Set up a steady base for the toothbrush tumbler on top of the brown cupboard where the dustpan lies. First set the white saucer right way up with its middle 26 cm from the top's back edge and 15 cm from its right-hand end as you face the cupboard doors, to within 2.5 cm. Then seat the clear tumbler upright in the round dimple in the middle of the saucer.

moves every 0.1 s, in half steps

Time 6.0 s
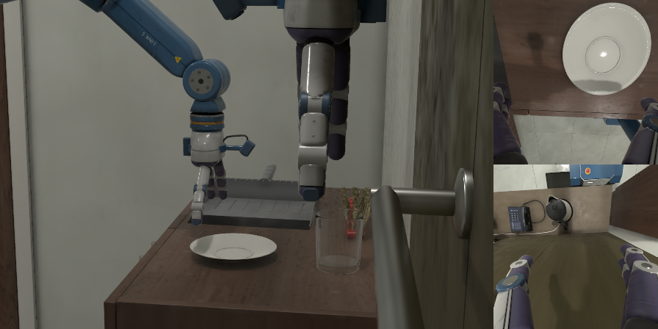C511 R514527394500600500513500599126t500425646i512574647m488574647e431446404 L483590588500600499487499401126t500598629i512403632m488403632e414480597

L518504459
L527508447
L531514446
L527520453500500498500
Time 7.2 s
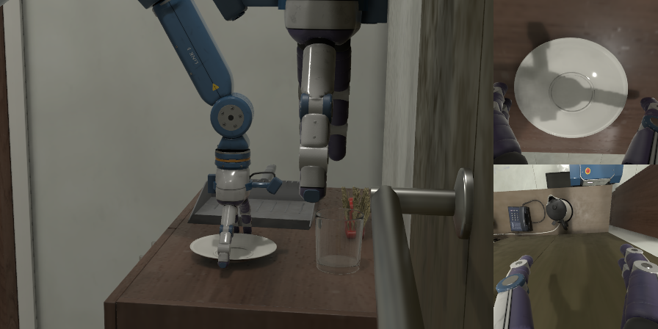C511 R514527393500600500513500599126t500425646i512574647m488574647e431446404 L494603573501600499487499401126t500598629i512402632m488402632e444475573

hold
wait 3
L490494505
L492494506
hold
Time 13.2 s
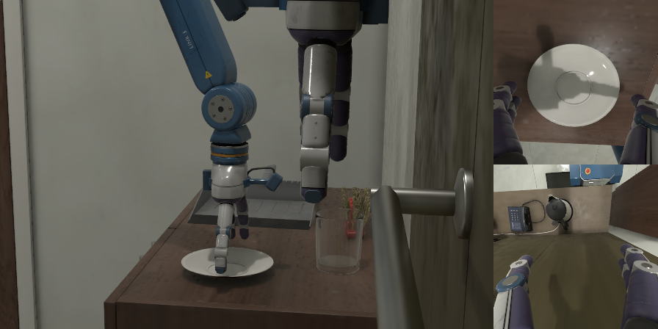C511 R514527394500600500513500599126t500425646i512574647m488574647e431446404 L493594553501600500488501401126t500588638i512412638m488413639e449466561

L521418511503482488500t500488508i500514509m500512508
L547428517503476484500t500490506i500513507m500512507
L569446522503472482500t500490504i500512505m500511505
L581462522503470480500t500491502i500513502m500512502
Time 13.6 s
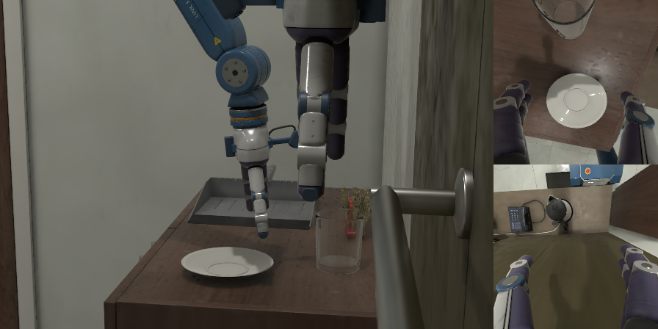C511 R514527394500600500513500599126t500425646i512574647m488574647e431446404 L507581556513599503507502400126t500575645i512427646m488426646e444459563

L585470523505470480500i500512501m500510501
L583472523505472480500i500513500m500513500
L575474520503474480500t500497500i500505500m500511500
L563476517503476482500t500490500i500505500m500505500
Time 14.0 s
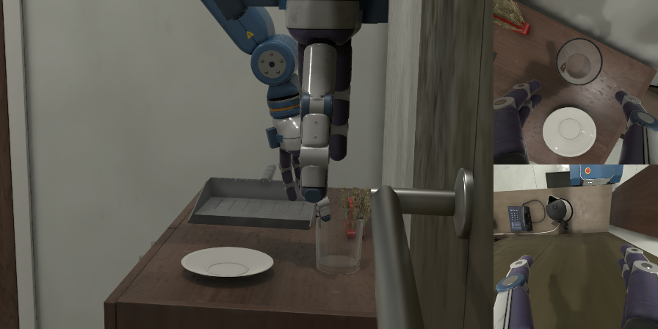C511 R514527393500600500513500599126t500425646i512574647m488574647e431446404 L527576560525596509528502404111t500569645i512440647m488441646e449461556

L555480517503480484500t500489500i500503500m500503500
L541484512503484488500t500495501m500504500
L530486510503488490500t500490503i500513501m500514501
L510490507t500498500i500501500m500501500
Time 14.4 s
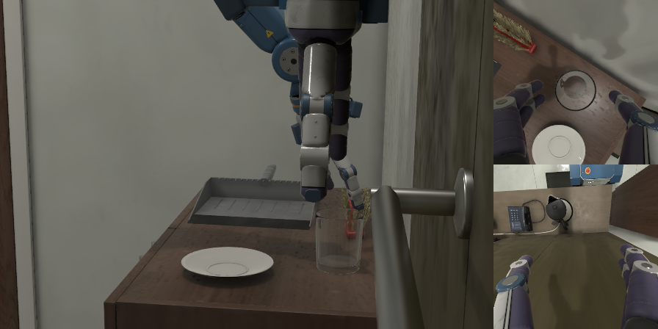C511 R514527393500600500513500599126t500425646i512574647m488574647e431446404 L537573562532594513537500407093t500558647i512447647m488448647e452464552

L496494506
hold
Lt500501499
hold
hold
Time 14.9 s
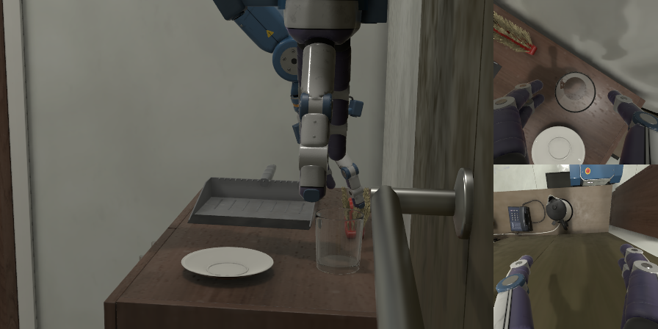C511 R514527394500600500513500599126t500425646i512574647m488574647e431446404 L537573562532594513537500407097t500558646i512443647m488444647e452464551

hold
hold
L492512506502496500500
L492528506
L492542504
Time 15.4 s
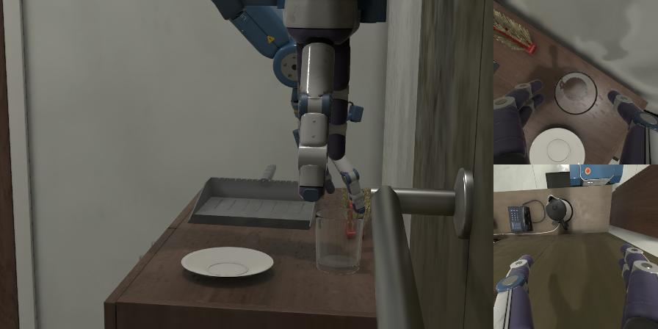C511 R514527393500600500513500599126t500425646i512574647m488574647e431446404 L538576562532594513538500408097t500558646i512443647m488444646e454466551

L492548504500498500500
L492544504
L490536503
L490526503
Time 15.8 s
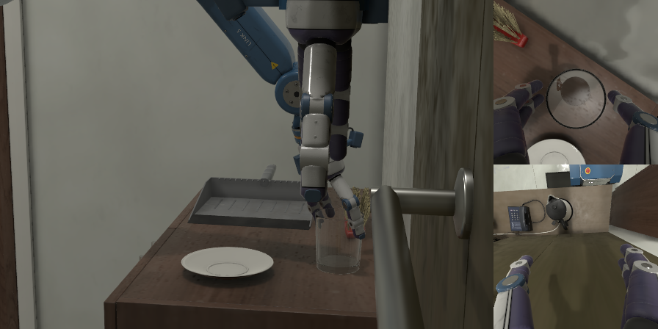C511 R514527394500600500513500599126t500425646i512574647m488574647e431446404 L538587562531594513539500408097t500558646i512443647m488444646e457474549

L490518503
L492508504
hold
hold
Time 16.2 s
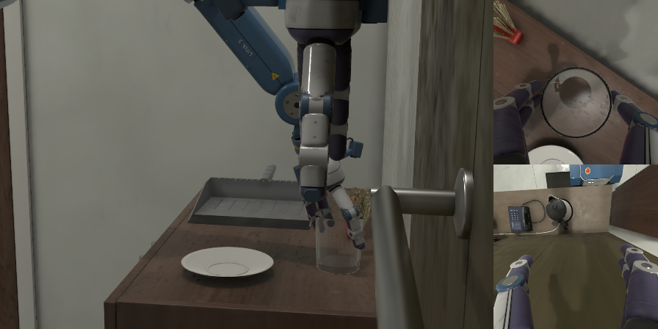C511 R514527394500600500513500599126t500425646i512574647m488574647e431446404 L538590562531594513539500408097t500558646i512443647m488444646e458476548

L490494503
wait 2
Lt500493500i500506500m500506500
Lt500486500i500512500m500512500
Li500512500m500512500
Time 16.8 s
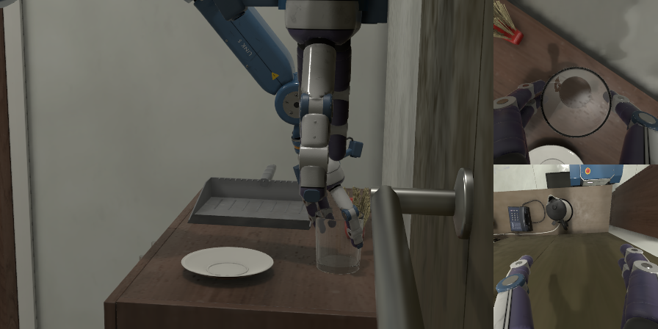C511 R514527394500600500513500599126t500425646i512574647m488574647e431446404 L538590562532594513539500408087t500552646i512448647m488448646e458476549

Lt500492500i500512500m500512500
Li500512500m500512500
Lt500509500i500512500m500512500
Lt500501500i500503500m500504500
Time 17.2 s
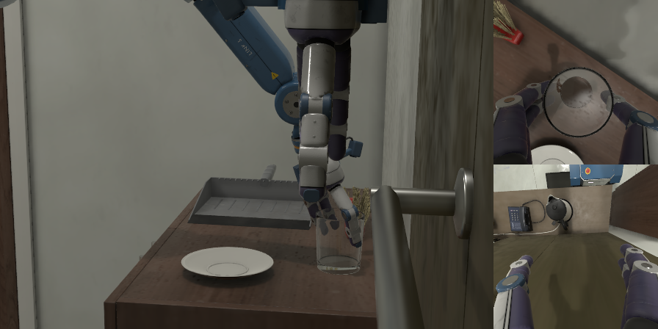C511 R514527394500600500513500599126t500425646i512574647m488574647e431446404 L538590562532594513539500408072t500551646i512462647m488461647e458476549

Lt500482499i500510499m500511499
Lt500464494i500516497m500517497
Lt500463493i500520496m500522496
L490492503t500462491i500527494m500529494
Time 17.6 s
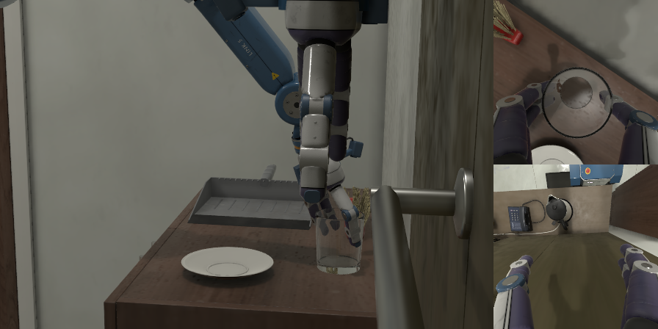C511 R514527393500600500513500599126t500425646i512574647m488574647e431446404 L538590562532594513539500408068t500545645i512461647m488460647e458476548

L488478503t500463491i500529493m500531493
L484460503
L462452500
L434452494
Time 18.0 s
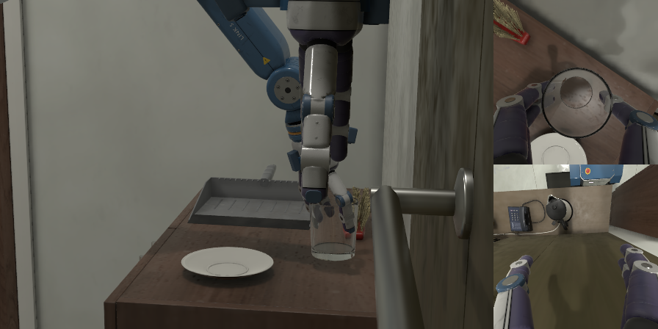C511 R514527394499600500513500599126t500425646i512574647m488574647e431446404 L535584562532594513539500408067t500545645i512461647m488460647e455470551

L410472491
L392492488502498502500
L386504488
L390504490
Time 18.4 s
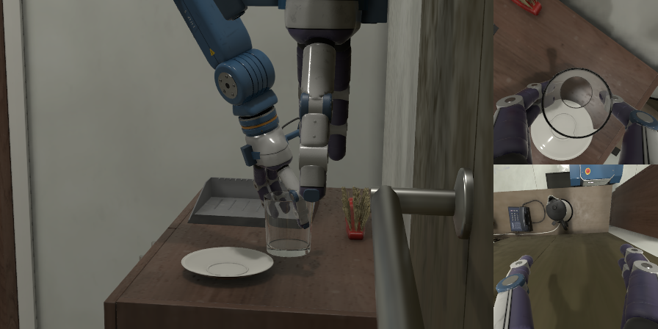C511 R514527394499600500513500599126t500425646i512574647m488574647e431446404 L514581558531594513541499409067t500545645i512461647m488460647e446460559

L398504490
L408502491
L418502494
L430504494
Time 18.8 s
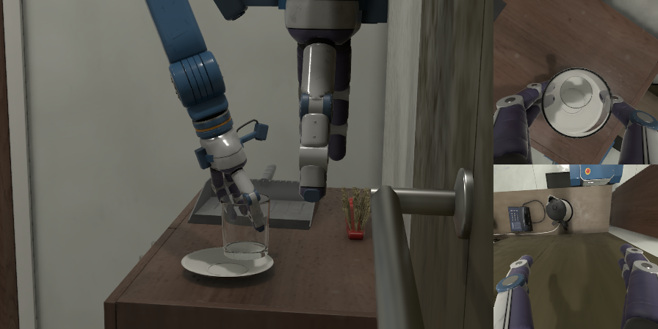C511 R514527394500600500513500599126t500425646i512574647m488574647e431446404 L498582555532594514539500408067t500545645i512461647m488460647e438458570

L446502497500500502500
L458500498
L472500500
L484500505502500500500
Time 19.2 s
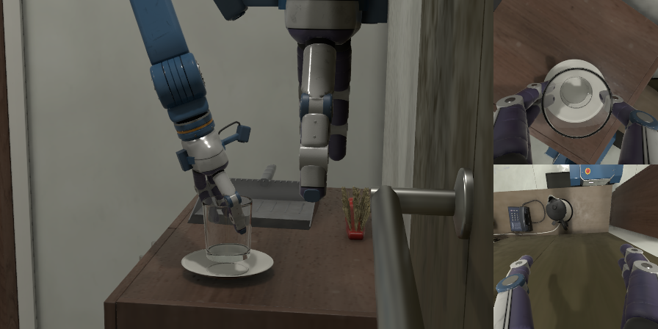C511 R514527394500600500513500599126t500425646i512574647m488574647e431446404 L492582554532594513539500408067t500545645i512461647m488460647e434459575

L490498505
hold
hold
L490512507500500502500
L489524509498500504500
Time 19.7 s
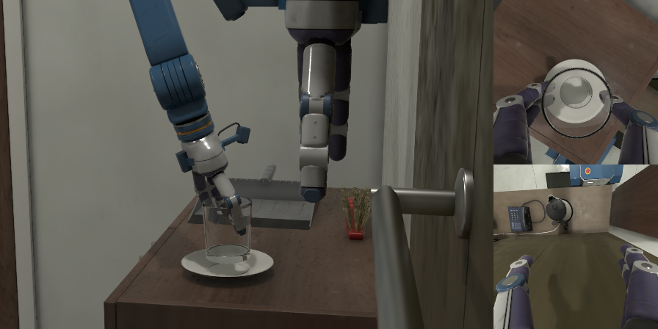C511 R514527394500600500513500599126t500425646i512574647m488574647e431446404 L492584554532594514539500408067t500545645i512461647m488460647e435460575

L491526510
L492518508
L490508503
L490500503
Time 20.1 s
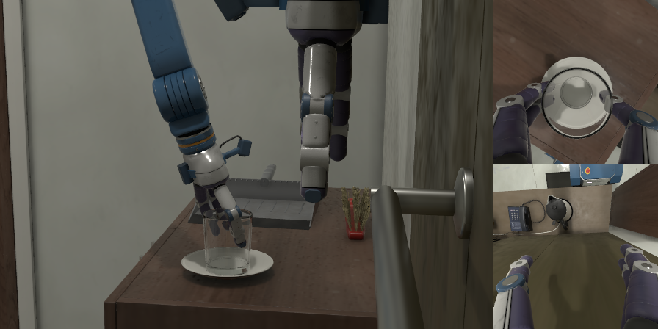C511 R514527394500600500513500599126t500425646i512574647m488574647e431446404 L493588555531594513539500408067t500545645i512461647m488460647e438462573

hold
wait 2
Lt500481498i500515498m500516498
Lt500499500i500500501m500500501
Lt500502500i500498500m500498500
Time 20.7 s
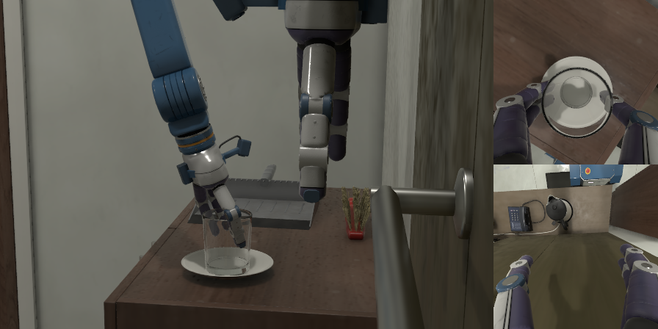C511 R514527393500600500513500599126t500425646i512574647m488574647e431446404 L492588555531594513539500408070t500546645i512460647m488458647e438462573

L492502506t500504500i500496500m500496500
L492502506t500509500i500487499m500489499
Lt500516499i500482499m500484499
Lt500510500i500486500m500487500
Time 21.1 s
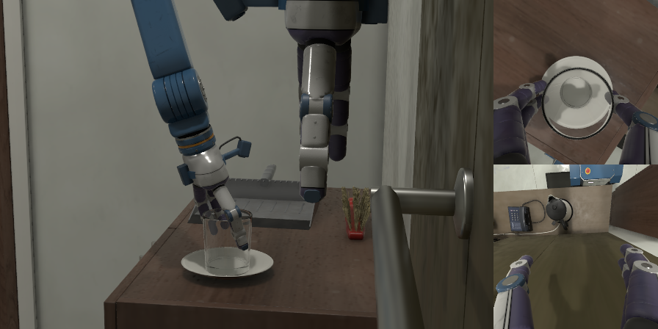C511 R514527394500600500513500599126t500425646i512574647m488574647e431446404 L492588555531594513539500408094t500558645i512447647m488447647e438462573

Lt500504500i500493500m500493500
hold
Lt500498500
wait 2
L490490505
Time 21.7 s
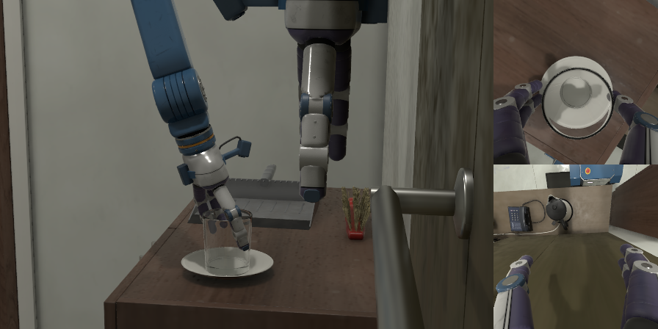C511 R514527394500600500513500599126t500425646i512574647m488574647e431446404 L492588555531594513539500408098t500558645i512443647m488443647e438462573

L490474505
L490454507
L487438509
L487428509
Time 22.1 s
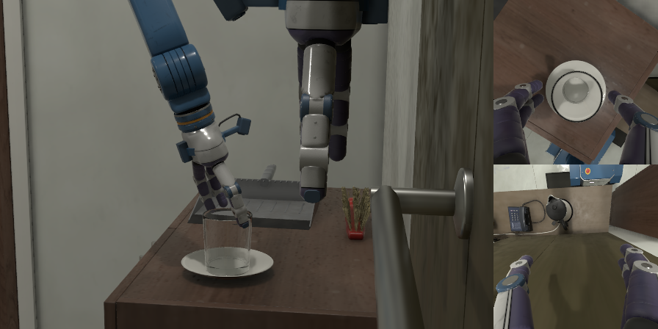C511 R514527393500600500513500599126t500425646i512574647m488574647e431446404 L492577555531594512538499408098t500558645i512443647m488443647e430459579

L488422507502498502500
L488426507
L487434509
L487446509
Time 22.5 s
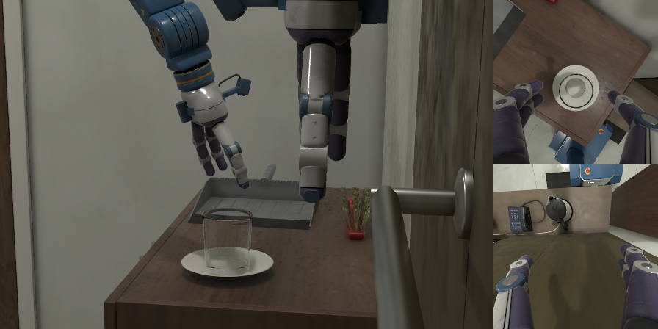C511 R514527393500600500513500599126t500425646i512574647m488574647e431446404 L492562555531594513539500408098t500558645i512443647m488443647e419456585

L485454509
L485470509
L487486509
hold
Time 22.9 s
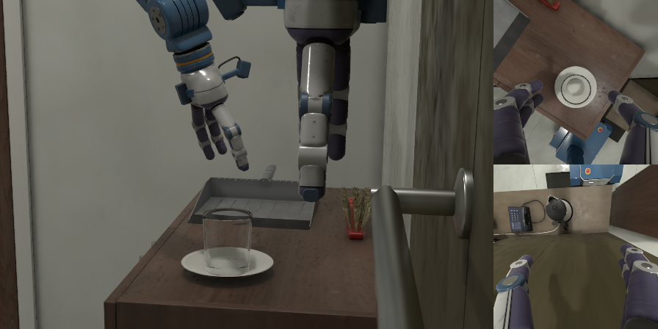C511 R514527394500600500513500599126t500425646i512574647m488574647e431446404 L492557555531594513539500408098t500558645i512443647m488443647e415454586

hold
hold
hold
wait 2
L485500509
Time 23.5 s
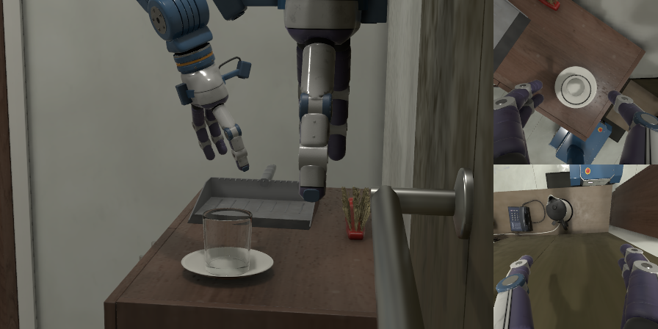C511 R514527394500600500513500599126t500425646i512574647m488574647e431446404 L492557555531594513539500408098t500558645i512443647m488443647e415454586

hold
hold
hold
hold
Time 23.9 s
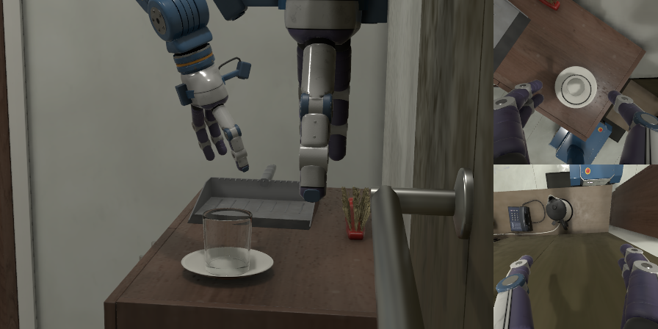C511 R514527394500600500513500599126t500425646i512574647m488574647e431446404 L492557555531594513539500408098t500558645i512443647m488443647e415455586

hold
hold
hold
hold
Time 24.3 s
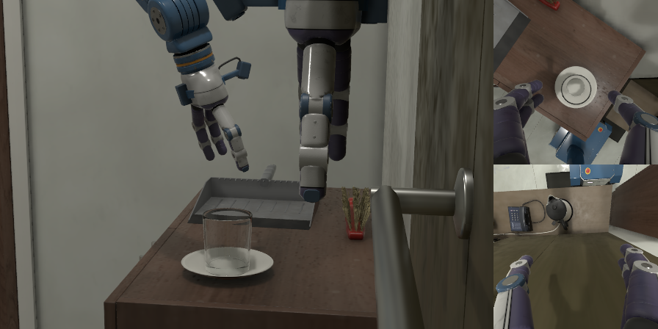C511 R514527393500600500513500599126t500425646i512574647m488574647e431446404 L492557555531594513539500408098t500558645i512443647m488443647e415455586

hold
hold
hold
hold
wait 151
done
